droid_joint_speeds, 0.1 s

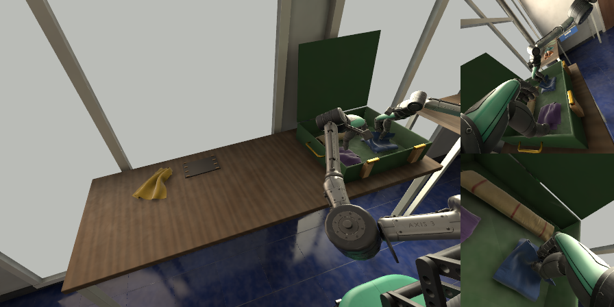R joints 57 26 -57 75 38 -73 40, 604 -134 54, -15 0 -99, 99 -1 -15, 0, tips 14 40 124, 22 50 126, 4 49 126, -12 47 122, -27 49 110. L joints 36 55 -28 105 102 -63 -44, 476 162 198, 11 -32 -94, -33 88 -34, 65, tips 15 -6 124, 21 -87 125, 4 -87 125, -12 -87 122, -28 -90 109. Torso joints 324. Base. Camera -30 735 700, 76 -16 -63, -27 -96 -8

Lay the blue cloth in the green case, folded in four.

[0.10, -0.15, -0.03, -0.31, 0.15, -0.02, -0.27, 1.00, 0.000, 0.000, 0.000, 0.000, 0.000, 0.000, 0.000, 0.000, 0.000, 0.000, 0.000, 0.000, 0.000, 0.000, 0.000, 0.00, 0.00, 0.00, 0.00, 0.00, 0.00, 0.00, 0.32, 0.000, 0.000, 0.000, 0.000, 0.000, 0.000, 0.000, 0.000, 0.000, 0.000, 0.000, 0.000, 0.000, 0.000, 0.000, 0.000, 0.000, 0.000, 0.00]
